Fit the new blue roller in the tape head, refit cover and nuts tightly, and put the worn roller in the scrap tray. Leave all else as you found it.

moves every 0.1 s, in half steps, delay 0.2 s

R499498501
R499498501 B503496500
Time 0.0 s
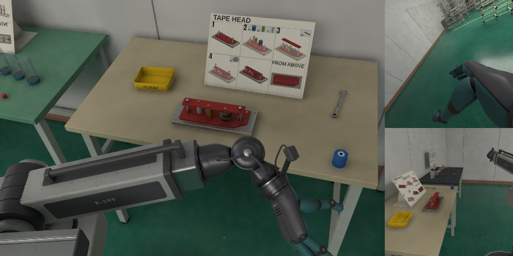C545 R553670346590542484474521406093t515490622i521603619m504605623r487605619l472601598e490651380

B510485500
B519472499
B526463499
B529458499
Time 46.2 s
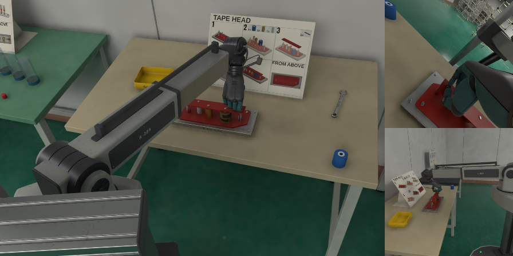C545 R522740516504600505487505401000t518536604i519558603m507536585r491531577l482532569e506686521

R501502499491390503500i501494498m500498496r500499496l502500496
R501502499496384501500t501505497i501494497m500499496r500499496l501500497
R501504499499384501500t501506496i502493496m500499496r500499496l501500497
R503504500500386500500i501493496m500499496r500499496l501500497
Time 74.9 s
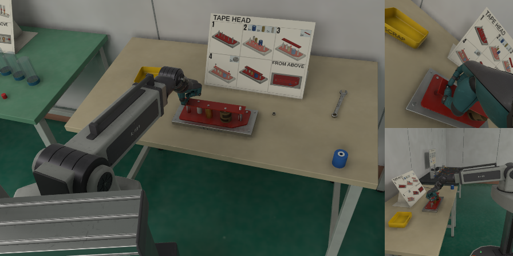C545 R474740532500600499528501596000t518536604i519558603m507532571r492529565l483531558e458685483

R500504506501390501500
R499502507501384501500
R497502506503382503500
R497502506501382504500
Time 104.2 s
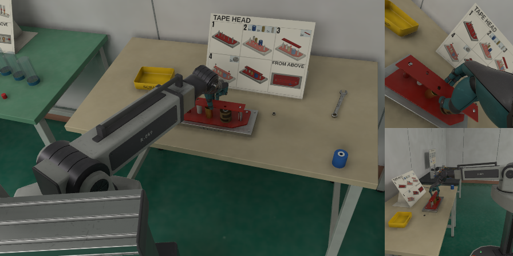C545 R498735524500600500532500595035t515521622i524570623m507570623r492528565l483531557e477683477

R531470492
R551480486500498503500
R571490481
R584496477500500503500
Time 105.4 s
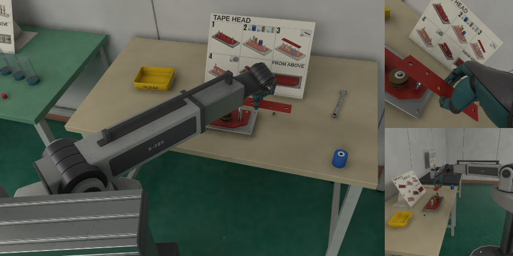C545 R541729511495600501531500595035t515521622i524570623m507570623r492529564l483531557e515677469

R581516477500502503500
R564538482500502503500
R535562491
R510576499500500500500
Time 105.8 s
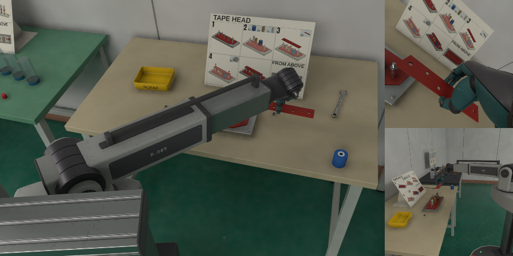C545 R559731505493600502532500595035t516520622i524570623m507570623r492529564l483531556e534679464

R497574503
R496566501500500500500
R496552501
R499540501
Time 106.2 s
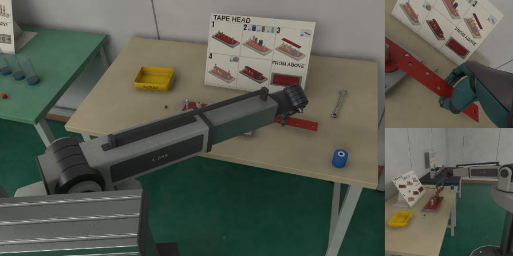C545 R562749504492600502532500595035t516520622i524570623m507570623r492529564l483531556e539695463

R499526501
R499514501
R499506501
hold
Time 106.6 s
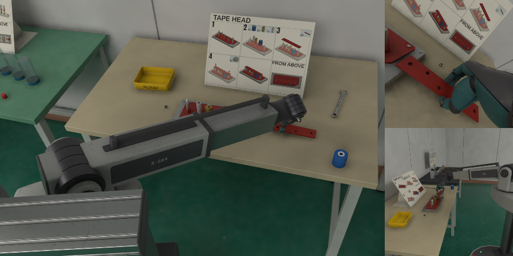C545 R562755504492600502532500595035t516520622i524570623m507570623r492529564l483531556e539700464

hold
R499498501
hold
hold
hold
R499498501
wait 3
R499500501t502518495i499491498m499491497
Rt501505499i500497500m500498499
Rt500499500i500501500m500501500r500500499
Rr500500501
Rt500499500i500501500r499500500
Rm500501500r499500500
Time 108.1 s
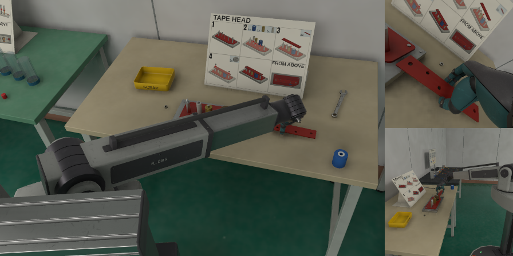C545 R562756504492600502532500595039t516518622i524572623m507572623r492529565l483531557e539701463

Rt500497500i500503500m500503500r500500499
Rt500494500i500507500m500509500r500500503l500500502
Rt500492500i500510500m500511500l499500509
Ri500509500r499502509l500500506
Rt499497500l500501509
Rt499500500r500501505l500501505
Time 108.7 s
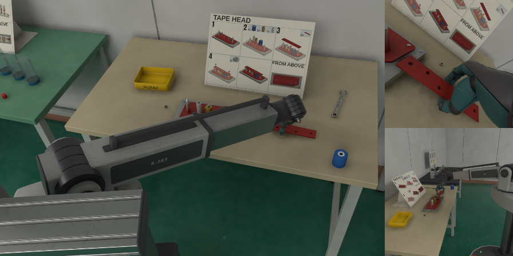C545 R562756504492600502532500595051t516513622i524579623m507580623r492529567l483531559e539701463

R499494501r500501503l499502504
R499478501r500501503l500501502
R499458501l500501502
R499432504500502500500l500500503
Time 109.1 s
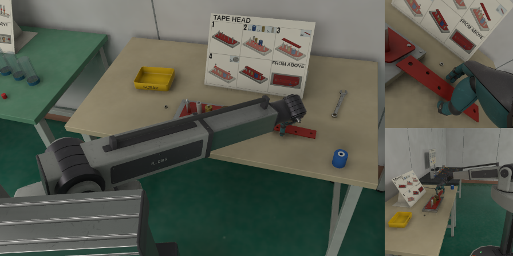C545 R562755504492600502532500595058t515511622i524584623m507584623r492530575l482532567e539700463

R497412503501504499500l500500503
R490402504503512497500l500500501
R474404505503520497500l500500501
R442428515504528496500
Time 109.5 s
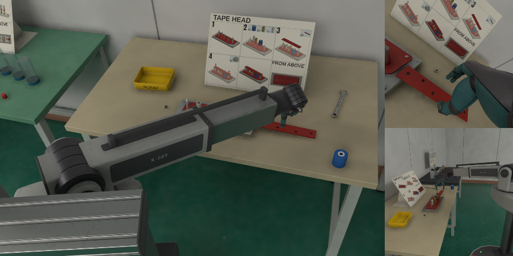C545 R562742504493600503533500594058t515511622i524584623m507584623r492531578l482532570e538689463

R413458520504532493500
R398482524506536492500
R396494526506536492500
R396500526503536492500
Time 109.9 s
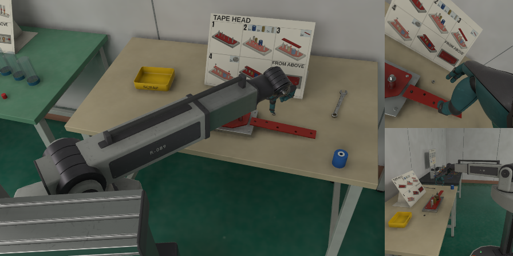C545 R551726507497600507550495586058t515511622i524584623m507584623r492531578l482532570e520677464

R398500524503536492500
R396502526503536492500
R396508526503536492500
R406526524502534490500
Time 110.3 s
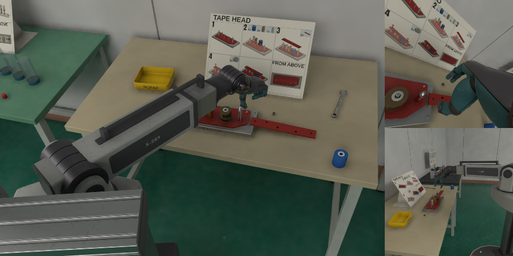C545 R530725512506599510571489569058t515511622i524584623m507584623r492531578l481532570e491677468

R425546520501528493500
R459568512500520494500
R487576504500514497500
R499566501
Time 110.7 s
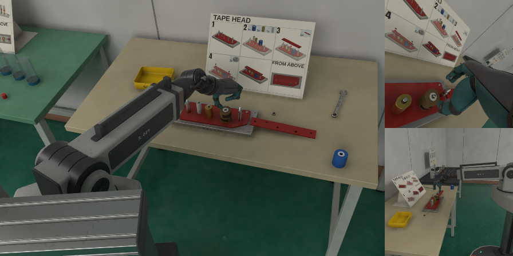C545 R510731517515598510584482550058t515511622i524584623m507584623r492531578l481532570e467683474

R501546501
R501524501
R500510500
hold
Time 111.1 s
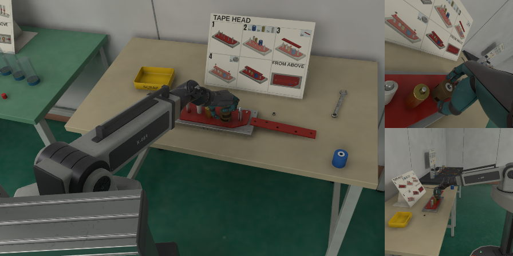C545 R509744518517598509587481545058t515511622i524584623m507584623r492531578l481532570e465694477

hold
R500500503
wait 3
R500502503t500504500i500497500m500496500
R501502504t500505500i500496500m500495500
Ri500496500m500495500
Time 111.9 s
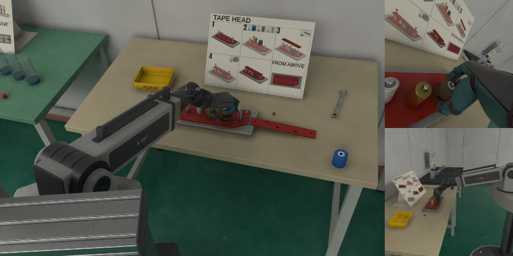C545 R508745517517598509587481545058t515511622i524584623m507584623r492531578l481532570e465695477

R500500503i500496500m500495500
Ri500496500m500495500
Rt500501500i500495500m500495500
Rt500502500i500495500m500495500
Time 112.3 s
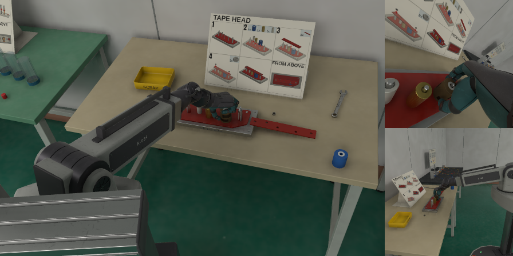C545 R509746518517598509587481545048t515516622i524580623m507578623r492531578l481532570e465695477

Rt500503500i500494500m500498500
Rt500503500i500494500m500501500
Rt500504500i500499500m500501500
Rt500505499i499496499m500496499l501500500
Rt501514497i498491499m499491498r500499496l501500497
Rt502521494i498486498m499487497l502499496
Rt502519495i499488498m500490497r500499496
Rt501516496i499490498m500492498r500499496l502500496
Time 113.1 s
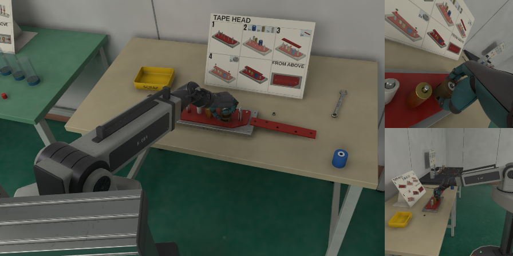C545 R509746518517598509587481545038t515520622i524573623m506573623r492531576l482532569e465695477

Rt502518495i499489498m500491497r500499496l501499496
R499498501t502522494i498488498m500489497r500499496
R499492501r500499496l501499496
R499484501r500499496l501500496
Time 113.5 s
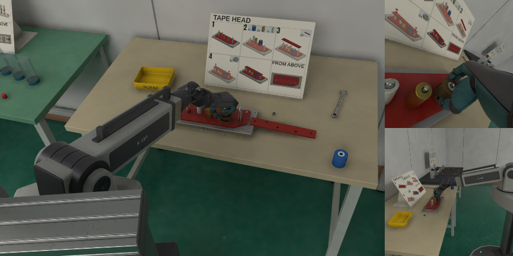C545 R509746518517598509587481545037t515520622i524572623m506572623r492530573l483531564e465695477

R499474501r500499496
R500466500r500499496l500500498
R500460500r500500496l500500498
R499456501t502518495i499490498m500491497
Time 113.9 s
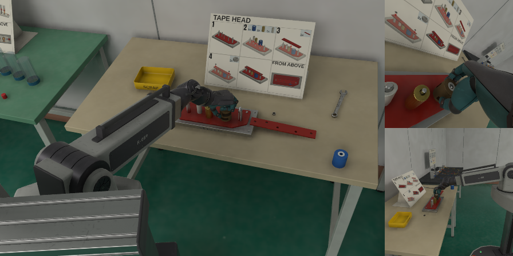C545 R509743518517598509587481545037t515520622i524572623m506572623r492529568l484530559e465693477

R499454501t501515496i499492499m500493498r500500497
R499452504r500500497
R493444510t501517496
R480438520501498499500t501516496m500494498
